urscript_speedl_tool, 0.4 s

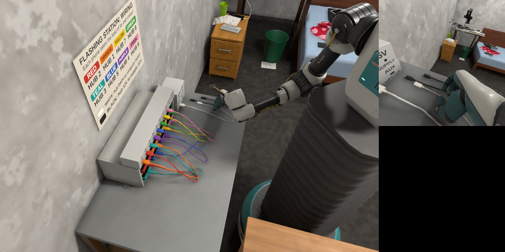R 122 949 939, -42 90 12, 28 0 96, 5, tips 18 33 106, 18 61 107, 6 43 74, -10 40 66, -21 39 59. Base. Camera 1768, 0 76 65, 100 0 0

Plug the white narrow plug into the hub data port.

speedl(in_tool([-0.012, -0.006, 0.049, -0.04, 0.00, 0.08]), a=5)
rq_move(242)
set_thumb([-0.002, -0.004, 0.002])
set_index([-0.002, 0.005, 0.003])
set_middle([0.000, 0.000, 0.000])
set_ring([0.000, 0.000, 0.000])
set_little([-0.001, 0.000, 0.003])
set_base([0.000, 0.000, 0.000])
